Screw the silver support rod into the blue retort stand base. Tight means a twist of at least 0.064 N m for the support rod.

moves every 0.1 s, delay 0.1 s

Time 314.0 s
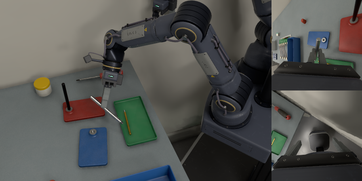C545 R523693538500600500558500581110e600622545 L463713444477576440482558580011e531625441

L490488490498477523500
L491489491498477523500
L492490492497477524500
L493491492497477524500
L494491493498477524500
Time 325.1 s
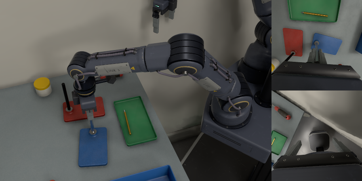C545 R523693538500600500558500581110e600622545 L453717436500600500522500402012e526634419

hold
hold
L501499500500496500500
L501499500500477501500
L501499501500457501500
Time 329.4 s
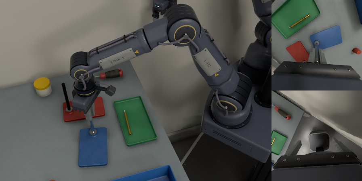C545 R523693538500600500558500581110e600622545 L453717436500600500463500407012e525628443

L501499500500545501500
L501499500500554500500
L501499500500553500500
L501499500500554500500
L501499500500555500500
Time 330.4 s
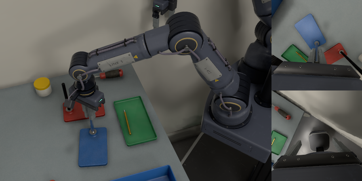C545 R523693538500600500558500581110e600622545 L453717436500600500421500562011e526629434

L502499500500554500500
L502499500500555500500
L501499500500555500500
L501499500500555500500
L502499500500555500500e499504490
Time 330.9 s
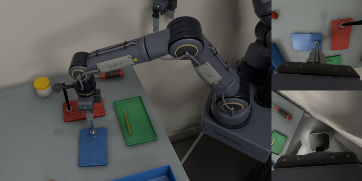C545 R523693538500600500558500581110e600622545 L453717436500600500510500599011e526629430

L502499500500554500500
L501499500500555500500
L501499500500555500500
L501499500500554500500
L501499500499554500500
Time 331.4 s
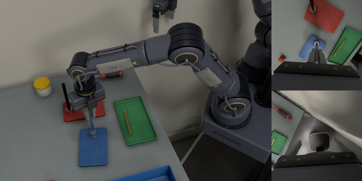C545 R523693538500600500558500581110e600622545 L453717436500600500590500544011e526631425

L501499500499554500500
L501499499500553500500
L501499499500554500500
L501499500499555500500
L501499500500555500500
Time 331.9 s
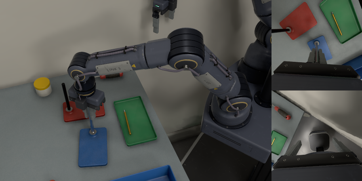C545 R523693538500600500558500581110e600622545 L453717436500600500585500447011e526632422

L501499500500554500500
L501499500500551500510
L501499500500531501507
L501499500500511501500
L501499500500502500500
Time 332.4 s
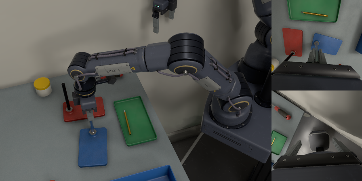C545 R523693538500600500558500581110e600622545 L453717436500600500522500402012e526634419

hold
L502499501
L502499501500496501500
L501499501500477500500
L501498501500457500500
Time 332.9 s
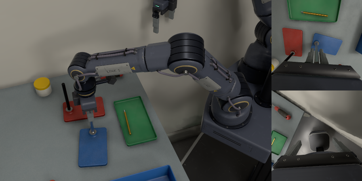C545 R523693538500600500558500581110e600622545 L453717436500600500528500404018e526633419

L501499500500448500500
L502499500500446500500
L501499500500445500500
L501498500500445500500
L501498500499445500500
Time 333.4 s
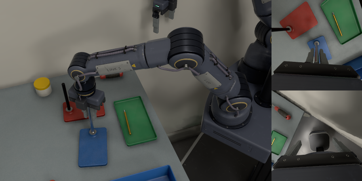C545 R523693538500600500558500581110e600622545 L453717436500600500595500469018e526632422

L502499500499446500500e500499504
L502499500500446500500
L501499500500446500500
L501499501500445501500
L501499501500445501500
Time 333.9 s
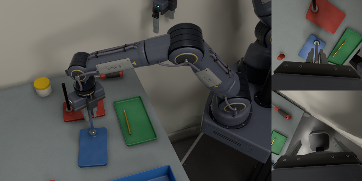C545 R523693538500600500558500581110e600622545 L453717436500600500577500564018e526631426

L502498500500445500500
L501498500500445500500
L501499500500447500500
L501499500500446500500
L501499500500446500500
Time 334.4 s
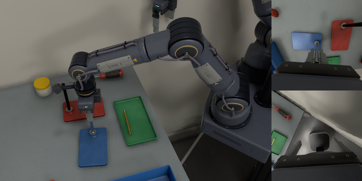C545 R523693538500600500558500581110e600622545 L453717436500600500487500599018e526630430

L501499501500445501500
L502499501500446501500
L502499500500445500500
L501499500500445500500
L501499500500445500500
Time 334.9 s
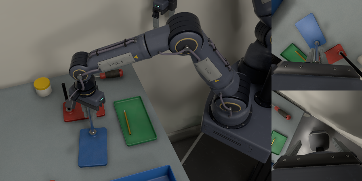C545 R523693538500600500558500581110e600622545 L453717436500600500409500540018e526629434

L502499500500446500500
L502499500500446501500
L501499501500446501500
L501499500500446500500
L501499500500445500500
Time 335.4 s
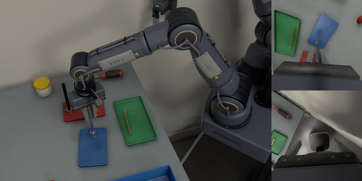C545 R523693538500600500558500581110e600622545 L453717436500600500417500444018e526629440

L501499500500449500500e499500507
L501499500500469501500
L501499500500489500500
L502498500500498500500
L501498500500500500481
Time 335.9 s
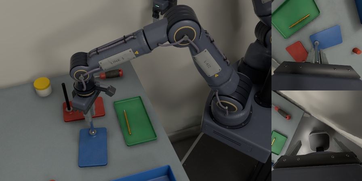C545 R523693538500600500558500581110e600622545 L453717436500600500463500407018e525629443

hold
hold
hold
hold
hold
L502500500500523500500
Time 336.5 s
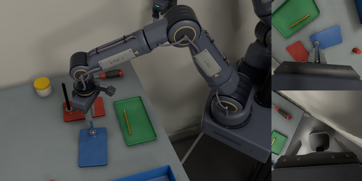C545 R523693538500600500558500581110e600622545 L453717436500600500463500407012e525629443

L502500500500545500500
L502500500500554500500
L502500500500555500500
L502500500500554500500
L502500500500554500500
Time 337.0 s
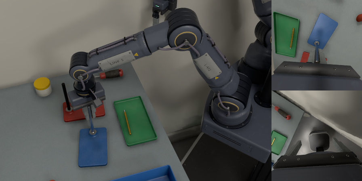C545 R523693538500600500558500581110e600622545 L453717436500600500406500466012e526629439

L502500500500554500500
L502500500500554500500
L502500500500555500500
L502500500500555500500
L502500500500554500500
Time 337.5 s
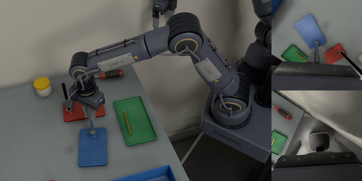C545 R523693538500600500558500581110e600622545 L453717436500600500421500562012e526629434

L502500500500554500500
L502500501500554500500
L502500501500554500500
L502500500500555500500
L502500500500554500500
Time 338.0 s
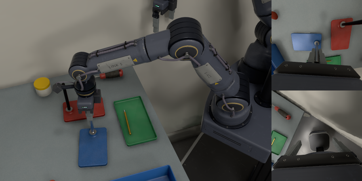C545 R523693538500600500558500581110e600622545 L453717436500600500510500600012e526630430

L502500500500555500500
L502500500500554500500
L502500501500555500500
L502500501500555500500
L502500501500554500500
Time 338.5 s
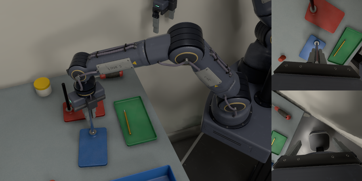C545 R523693538500600500558500581110e600622545 L453717436500600500590500544012e526631426

L502500500500555500500
L502500500500554500500
L502500500500555500500
L502500500500554500500
L502500500500555500500
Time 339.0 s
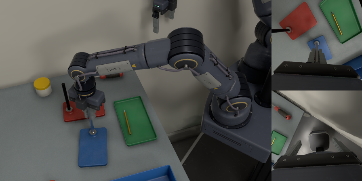C545 R523693538500600500558500581110e600622545 L453717436500600500585500447012e526632422

L502500501500554500500e498505490
L501500501500551500510
L501500500500531500507
L501500500500512500500
hold
